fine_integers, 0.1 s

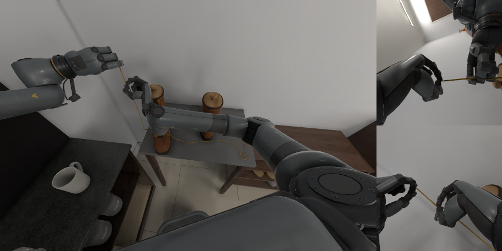R 635 102 346, 53 83 21, 79 -56 23, 0, tips 17 38 109, 24 52 110, 6 44 74, -13 40 66. L 631 91 439, 68 -70 -19, 60 69 -39, 0, tips 16 -40 108, 24 -51 110, 6 -45 65, -13 -42 58. Base. Camera 125 -20 629, 62 -17 -76, -27 -96 0
63465,10172,34621,-13679,-9767,-19203,0,1739,3830,10878,2433,5185,10997,560,4379,7431,-1313,4042,6631,63149,9113,43871,3593,18138,-8648,0,1633,-4043,10769,2425,-5097,10983,560,-4494,6480,-1344,-4196,5813,0,0,0

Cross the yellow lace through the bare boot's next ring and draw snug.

63465,10172,34602,-13678,-9766,-19203,0,1824,4435,10601,2433,4586,10709,560,4382,7071,-1314,4044,6272,63148,9112,43891,3594,18138,-8646,0,1759,-4470,10567,2330,-4651,10693,560,-4446,6513,-1323,-4124,5887,6,0,5
